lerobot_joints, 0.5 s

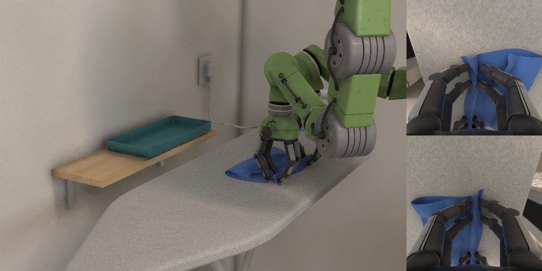R joints -8 -45 52 92 137 123 -36, 321 -162 -26, 0 0 -100, -100 -4 0, 10, tips 19 -11 146, 18 15 147, -18 18 146, -18 -12 146. L joints -39 -5 2 112 125 141 -14, 322 -3 -26, 0 0 -100, 100 3 0, 16, tips 19 17 146, 18 -15 147, -18 -11 147, -18 12 147. Torso joints 828. Base. Camera -358 1422 510, 51 -81 -27, -84 -54 1
{"right_j1.pos": -8.3, "right_j2.pos": -44.9, "right_j3.pos": 51.7, "right_j4.pos": 92.3, "right_j5.pos": 137.4, "right_j6.pos": 122.9, "right_j7.pos": -36.3, "right_grip.pos": 8, "right_thumb_x.pos": 18.6, "right_thumb_y.pos": -11.1, "right_thumb_z.pos": 146.1, "right_index_x.pos": 18.4, "right_index_y.pos": 14.8, "right_index_z.pos": 146.7, "right_middle_x.pos": -18.4, "right_middle_y.pos": 18.5, "right_middle_z.pos": 146.3, "right_ring_x.pos": -18.4, "right_ring_y.pos": -12.1, "right_ring_z.pos": 146.1, "left_j1.pos": -39.3, "left_j2.pos": -4.7, "left_j3.pos": 2.5, "left_j4.pos": 111.8, "left_j5.pos": 125.2, "left_j6.pos": 141.3, "left_j7.pos": -13.8, "left_grip.pos": 13, "left_thumb_x.pos": 18.6, "left_thumb_y.pos": 16.9, "left_thumb_z.pos": 146.2, "left_index_x.pos": 18.4, "left_index_y.pos": -15.3, "left_index_z.pos": 146.5, "left_middle_x.pos": -18.4, "left_middle_y.pos": -11.0, "left_middle_z.pos": 147.0, "left_ring_x.pos": -18.4, "left_ring_y.pos": 11.8, "left_ring_z.pos": 146.6, "t1.pos": 827.7, "forward.pos": 0.0, "left.pos": 0.0, "turn_left.pos": 0.0}

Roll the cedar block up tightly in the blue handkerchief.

{"right_j1.pos": -8.0, "right_j2.pos": -44.1, "right_j3.pos": 52.9, "right_j4.pos": 91.4, "right_j5.pos": 136.5, "right_j6.pos": 124.4, "right_j7.pos": -37.5, "right_grip.pos": 0, "right_thumb_x.pos": 18.6, "right_thumb_y.pos": -4.9, "right_thumb_z.pos": 146.1, "right_index_x.pos": 18.4, "right_index_y.pos": 6.5, "right_index_z.pos": 145.8, "right_middle_x.pos": -18.4, "right_middle_y.pos": 13.1, "right_middle_z.pos": 146.3, "right_ring_x.pos": -18.4, "right_ring_y.pos": -4.9, "right_ring_z.pos": 146.2, "left_j1.pos": -38.6, "left_j2.pos": -4.0, "left_j3.pos": 3.8, "left_j4.pos": 111.0, "left_j5.pos": 122.4, "left_j6.pos": 144.3, "left_j7.pos": -17.0, "left_grip.pos": 7, "left_thumb_x.pos": 18.6, "left_thumb_y.pos": 17.9, "left_thumb_z.pos": 146.2, "left_index_x.pos": 18.4, "left_index_y.pos": -6.4, "left_index_z.pos": 146.6, "left_middle_x.pos": -18.4, "left_middle_y.pos": -8.5, "left_middle_z.pos": 146.4, "left_ring_x.pos": -18.4, "left_ring_y.pos": 8.5, "left_ring_z.pos": 146.0, "t1.pos": 827.0, "forward.pos": 0.1, "left.pos": -0.1, "turn_left.pos": 0.0}
